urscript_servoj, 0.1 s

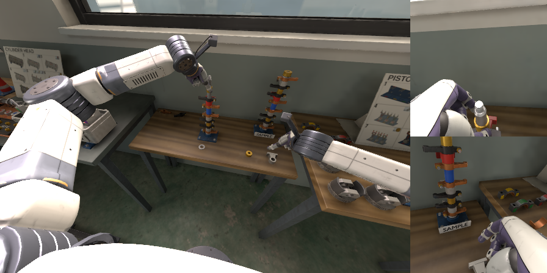R joints 75 56 -86 120 33 -74 122, 579 -202 133, 32 38 -87, 77 -64 0, 45, tips 16 5 124, 15 88 126, 6 44 74, -10 40 66, -21 39 60. L joints 95 39 -81 92 62 -69 91, 685 121 301, 20 -46 -87, -92 -40 0, 10, tips 17 -29 124, 15 -64 125, 7 -45 63, -10 -43 56, -22 -42 51. Torso joints 589. Base. Head 12 46. Camera 128 17 582, 68 15 -72, 21 -98 0
servoj([1.3045, 0.9799, -1.4995, 2.0909, 0.5817, -1.2849, 2.1293]) # right
rq_move(135) # right
set_thumb([0.016, 0.005, 0.124]) # right
set_index([0.015, 0.088, 0.126]) # right
set_middle([0.006, 0.044, 0.074]) # right
set_ring([-0.010, 0.040, 0.066]) # right
set_little([-0.021, 0.039, 0.060]) # right
servoj([1.6586, 0.6761, -1.4210, 1.6091, 1.0767, -1.1975, 1.5890]) # left
rq_move(228) # left
set_thumb([0.017, -0.029, 0.124]) # left
set_index([0.015, -0.064, 0.125]) # left
set_middle([0.007, -0.045, 0.063]) # left
set_ring([-0.010, -0.043, 0.056]) # left
set_little([-0.022, -0.042, 0.051]) # left
set_torso([0.589])
set_base([0.000, 0.000, 0.0000])
set_head([0.2132, 0.8031])

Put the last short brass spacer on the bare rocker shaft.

servoj([1.3074, 0.9815, -1.4977, 2.0937, 0.5853, -1.2877, 2.1279]) # right
rq_move(134) # right
set_thumb([0.016, 0.006, 0.124]) # right
servoj([1.6312, 0.6857, -1.4468, 1.6282, 1.0438, -1.1643, 1.6178]) # left
rq_move(255) # left
set_thumb([0.018, -0.038, 0.122]) # left
set_index([0.016, -0.054, 0.123]) # left
set_ring([-0.010, -0.043, 0.055]) # left
set_little([-0.021, -0.041, 0.052]) # left
set_torso([0.588])
set_head([0.2149, 0.8032])
